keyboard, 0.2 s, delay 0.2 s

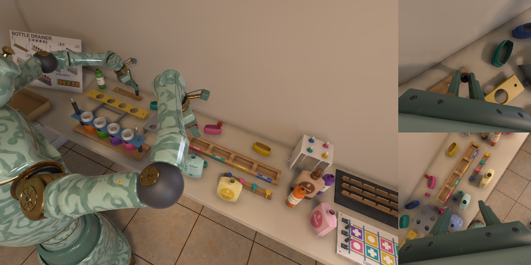R 24 569 537, 38 91 14, 34 0 -94, 63. L -307 814 1069, 43 89 15, 33 0 -94, 19. Base. Camera 902, 6 74 67, 100 -8 0

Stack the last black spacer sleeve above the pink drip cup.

L> d7 r28 s34 q6 j1 x6
